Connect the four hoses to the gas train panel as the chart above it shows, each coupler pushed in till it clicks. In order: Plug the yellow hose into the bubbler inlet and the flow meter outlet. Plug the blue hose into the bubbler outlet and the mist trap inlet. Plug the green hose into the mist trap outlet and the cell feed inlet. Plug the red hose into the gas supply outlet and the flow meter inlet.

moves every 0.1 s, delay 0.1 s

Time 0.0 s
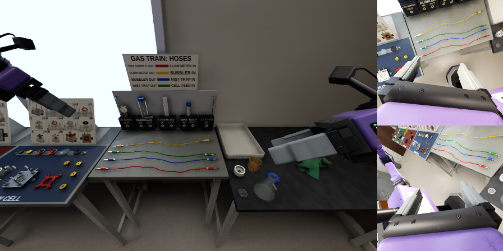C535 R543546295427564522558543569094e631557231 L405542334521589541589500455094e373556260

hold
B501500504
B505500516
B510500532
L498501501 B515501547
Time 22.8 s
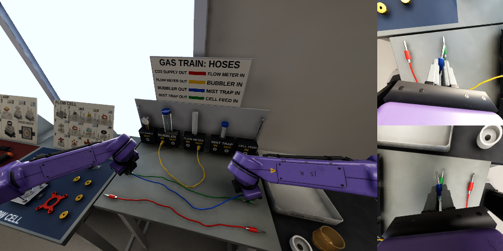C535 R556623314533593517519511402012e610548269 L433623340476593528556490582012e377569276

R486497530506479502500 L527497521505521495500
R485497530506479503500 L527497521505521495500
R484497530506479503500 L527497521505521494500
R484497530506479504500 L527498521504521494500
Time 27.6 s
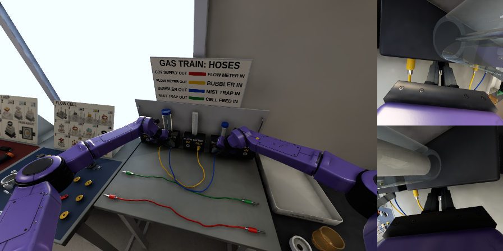C535 R536628372466584543587545482012e605569282 L476627385549583526587455481012e401578302

L499499501
R500500500500500500515 L499499501500499500515
hold
R500500500
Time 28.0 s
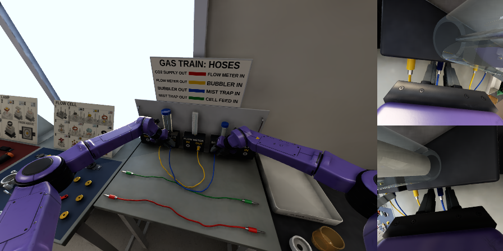C535 R536627372466584543587545482027e605569282 L476627385549583526587455482027e402578302

hold
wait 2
R502492485500502500500 L493493488500499500500
R504485471500505499500 L485485476500496501500
R508481461499511497500 L477481468501490503500
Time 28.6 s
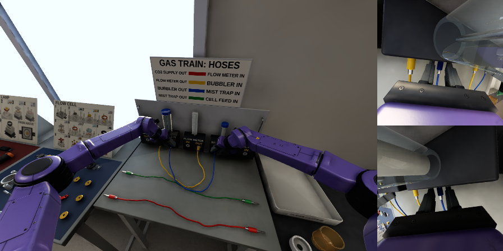C535 R536626369466584543587545481027e608567279 L474626382548584526588455483027e397577298

R510482459499516495500 L474482468501485505500
R512489465498520494500 L473489475500481506500
R514496472497522494500 L474496482499480506500
R515501477496522494500 L475500487499479506500
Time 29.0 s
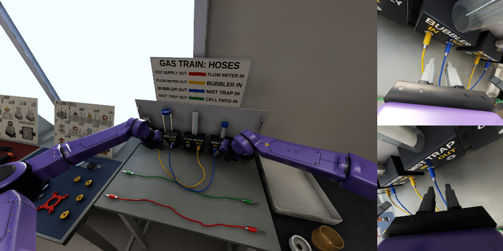C534 R540621356481586548584540463027e612560274 L465621373537586536592460500027e387573291

R515502477495522495500 L476501488499479507500
R514501476495522495500 L475500487498479507500
R514501475495522495503 L475500486498479507503
R514501476495522494500 L475501487497479506500
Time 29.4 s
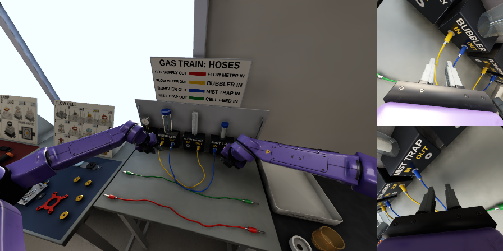C535 R545621347499589546572533439030e611555272 L456621368520588542591468525027e384570286

R514501476495522495500 L476502487497479506500
R514501476495522495500 L475501487497479506500
R514501475494522496500 L475501486497479506500
R514501474494523496500 L476501485496480506500
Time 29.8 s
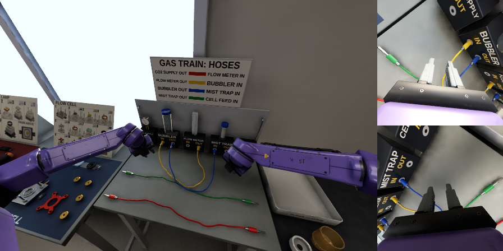C535 R550621338516591539554525420030e609551272 L447621363502591542583475550030e382569284

R513501474494523497503 L476501485496480506503
R512501474493522497500 L476501485495479506500
R512501474493522497500 L475501485495479505500e499500499
R512501474493522498500 L476501484495479505500
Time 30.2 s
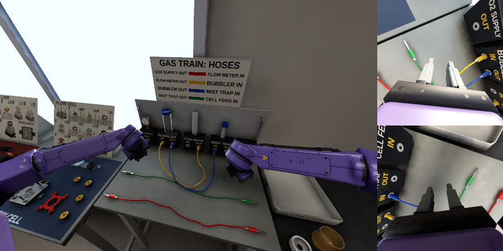C535 R555622329528593525530517406033e608548272 L438622357486592536569483571033e382567283

R512501474493522498500 L476501484494479505500
R512502474493522499500 L477501484494479504500
R511503475493522499500 L478503485494479504500
R509509477493522500500 L481510486494479504500
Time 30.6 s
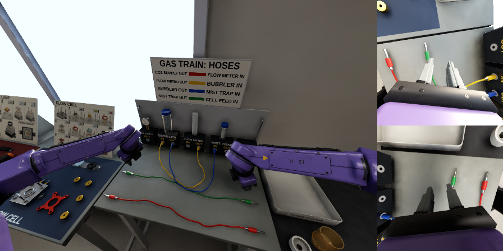C535 R560623319535593509503508400033e609548271 L429623351473593524548491587033e381568282

R507516481493521500500 L485516488494480503500
R505525487495517500500 L490525492495484502500
R503529493496511500500 L494528495496489502500
R501521497498506500500 L498521498498494501500
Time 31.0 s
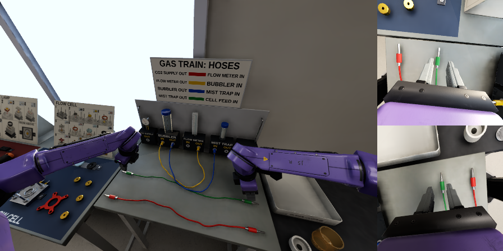C535 R562629313535593493478501402033e609553273 L424629348466593511526499596033e383569284

hold
hold
hold
L500500499
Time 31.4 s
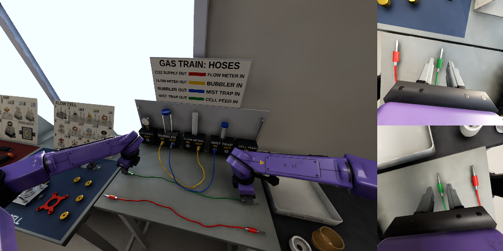C535 R562633313535593491475500403033e609554274 L423633347465593508523500597033e383570285

R500502500 L500502500
R500509500500498500500 L501508500500501500500
R500516500 L503515500500502500500
R500519500500498500500 L503518500
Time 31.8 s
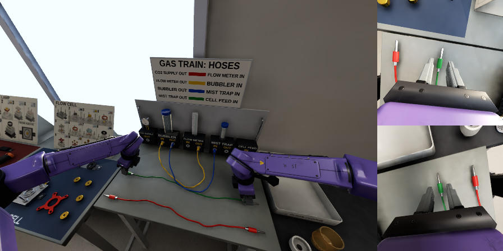C535 R562635313535593491476500403033e609555275 L424635347465593509524500597033e383571285

R501517501 L502517500
R501512500 L500513500
R500508500 L500508500500500500500
L500504499
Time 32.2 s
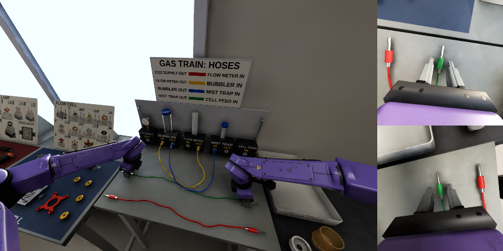C535 R562641313535593491477500403033e609558276 L424641347465593509525500597033e384572286

R500502500
hold
L500501500
R500501500500500500467 L500501500499500500466
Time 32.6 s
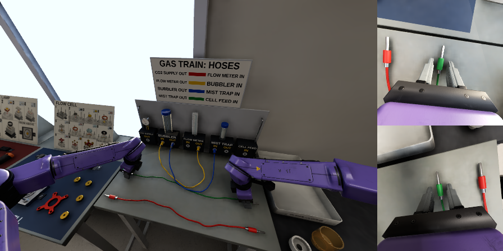C535 R562641313535593492477500403033e609558276 L424641347465593509525500597034e384572286

hold
hold
hold
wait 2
R499487492 L498487491
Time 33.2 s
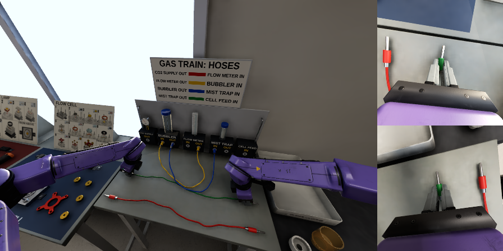C535 R562641313535593492477500403012e609558276 L424641347465593509525500597012e384572286

R496472484 L497472482500501500500
R494458477500496500500 L497458471501504500500
R492455473501492499500 L499455463502507499500
R493461479502486499500 L508461464504513499500
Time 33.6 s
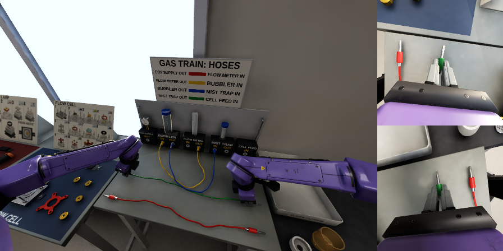C535 R561631307535593493480500402012e611552270 L423631340465593511528499596012e378569278

R496470489502482499500 L521471472504517498500
R501482504502479500500 L539482487505520498500
R505491515503478500500 L554490501505521497500
R508497523503479500500 L563496510505521497500
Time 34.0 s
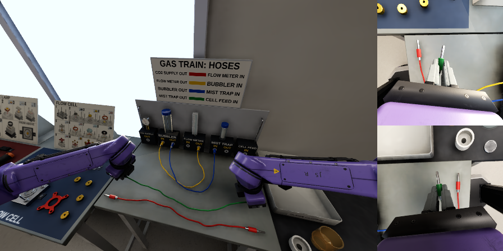C534 R560621304536593504503504400012e613547266 L433621332471593524547492588012e378567277

R509498526503479501500 L566499513504520496500
R509499526503480501500 L567500514504520495500e530497536
R508499526504479501500 L567499514505520494500
R508499526504479501500 L568499514505521494500
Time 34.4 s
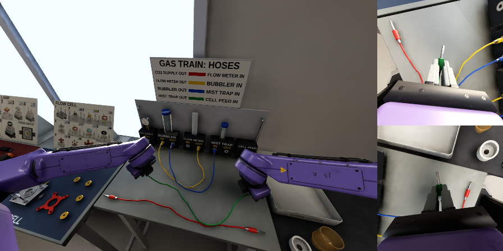C535 R563620313532593517529507405012e615547263 L456620336482592534567486573012e389564290

R508499526504479501500 L568499514504521494500
R508499526503480502500 L568499514504520494500
R508499526503480502500 L568499514504520494500
R508499525503480502500 L568500513504520493500
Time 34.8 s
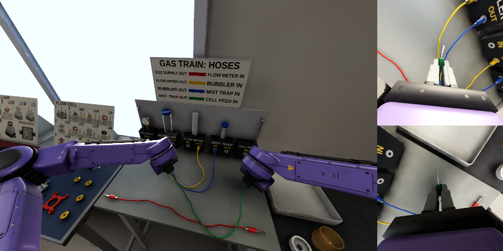C535 R565620323525593528553511416012e619550259 L481620341498591541582478552012e403564301

R507499525503479502500 L568499513503521493500
R507499525503479502500 L568499513503521493500
R507499525503479503500 L568498513502520493500
R507500525503480503500 L568499512502520493500
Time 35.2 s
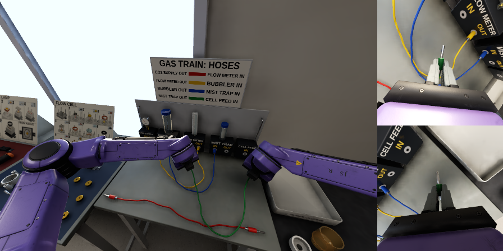C535 R568620333514592536573515434012e622554257 L506620346515589542591471529012e417567308

R507500524502480503500 L568499512502520493500
R507499524502479503500 L568499512502521493500
R506500524502479503500 L566500513501521492500
R506505525502479503500 L560505514501521492500
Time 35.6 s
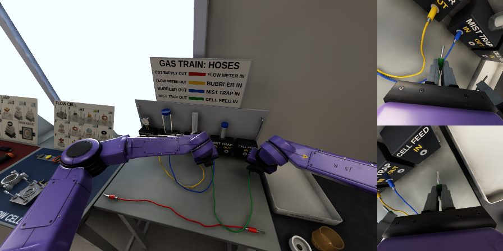C535 R571620342500592540587520455012e624557256 L531620350532587537593464505012e433572312

R505512525502479503500 L551511515501520492500
R505519524501484503500 L535518517501515494500
R504523520501489502500 L521522517500510495500
R502517513 L508517513
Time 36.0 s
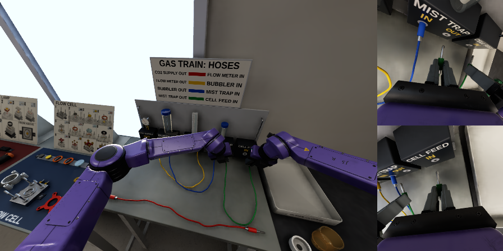C535 R573624351487591540595523477012e623561259 L548624355546584528589456484012e444579312

R500508505
L500501502
hold
L500500500
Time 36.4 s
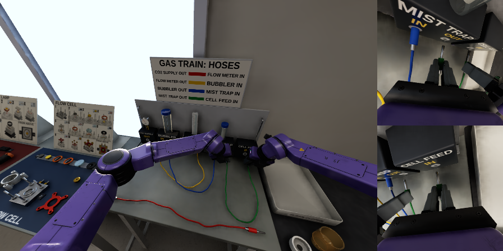C535 R573628353486590540595524480012e623562260 L550627358549583527587455482012e445581312

hold
R500500501
R500500505 L500500505
R501501510 L502501510
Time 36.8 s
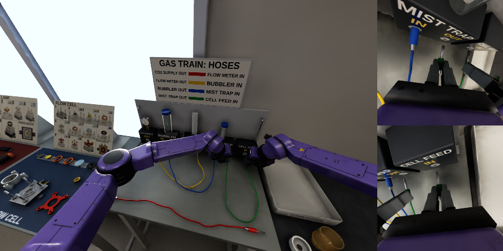C535 R573628353486590540595524480012e623562260 L549628358549583527587455482012e445581312

R502501514 L503501514
R503501515 L503501515
R503500515 L503500515501500500500
R503499515 L502499515
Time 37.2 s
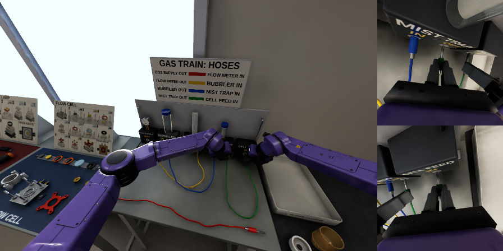C535 R574628358485591540595524480012e620562264 L550628363549583526587454482012e449582312

R504500515501500500500 L502500515502500500500
R504500515502500500500 L501500516
R504500515 L502500516
R504500515 L502500515
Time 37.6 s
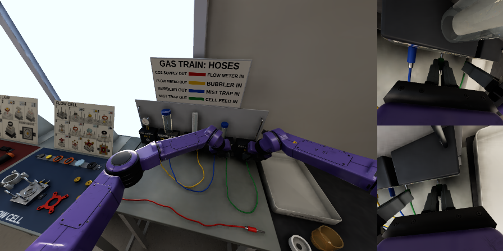C534 R575628362485591539595524481012e619563267 L551628367549583526587455481012e452582312

R504500517 L502500517503499499500
R504500519 L502500519
R504500516 L501500517
R503500514 L501500513
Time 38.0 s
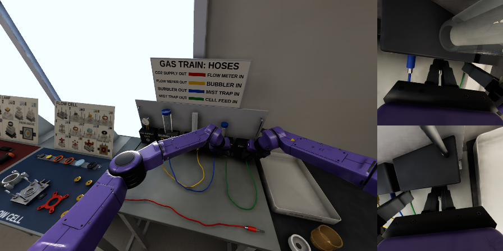C534 R575628365485591539595524481012e617563270 L552628370549583527587455481012e454583312

L501500514
R503500513 L501500513
R502500508 L500500507502499499500
R500500502502501500500 L499500501501499500500
